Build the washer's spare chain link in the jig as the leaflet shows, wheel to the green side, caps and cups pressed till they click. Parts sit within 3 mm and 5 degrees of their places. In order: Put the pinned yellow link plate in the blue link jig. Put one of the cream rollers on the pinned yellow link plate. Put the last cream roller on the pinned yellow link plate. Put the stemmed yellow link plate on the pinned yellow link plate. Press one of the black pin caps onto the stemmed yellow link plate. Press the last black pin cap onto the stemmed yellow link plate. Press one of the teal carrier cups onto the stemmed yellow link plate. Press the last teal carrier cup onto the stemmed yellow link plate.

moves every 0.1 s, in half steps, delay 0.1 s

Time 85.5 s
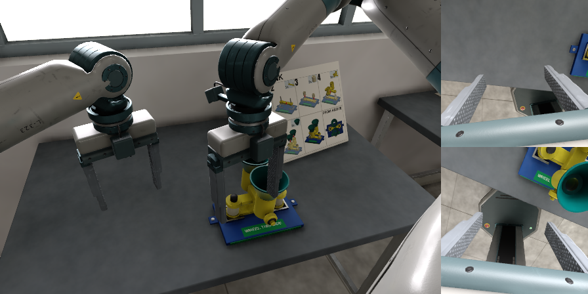C537 R516605339507599492585498552109e570512405 L459610351501600500585499553102e410554282

R448516391512500512500e380474410
R463526425509500509500
R480526456506500507500
R492518479 L504498502
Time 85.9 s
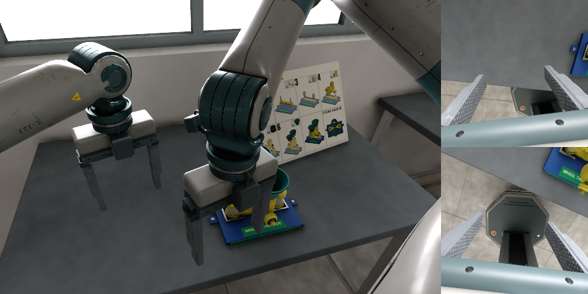C537 R508608322501600500585499552109e548507389 L459610351501600500585499553102e410554282

hold
hold
hold
hold
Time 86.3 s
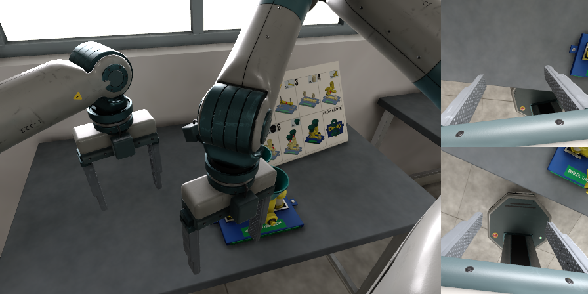C537 R507610320500600501585500552109e544507387 L459610351501600500585499553102e411554282

hold
R504498502
R505500502
hold
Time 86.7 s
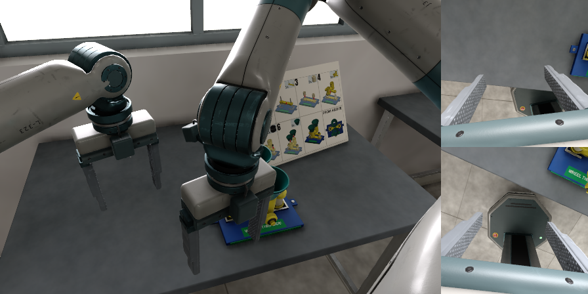C537 R507610320500600501585500552109e544507387 L459610351501600500585499553102e410554282

hold
R504498500
hold
hold
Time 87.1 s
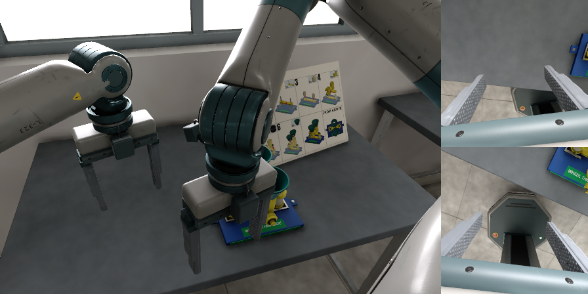C537 R507610320500600501585500552109e545507387 L459610351501600500585499553102e410554282

hold
hold
hold
hold
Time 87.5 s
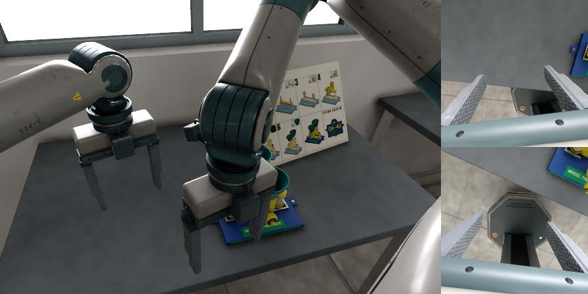C537 R507610320500600501585500552109e545507387 L459610351501600500585499553102e410554282

done
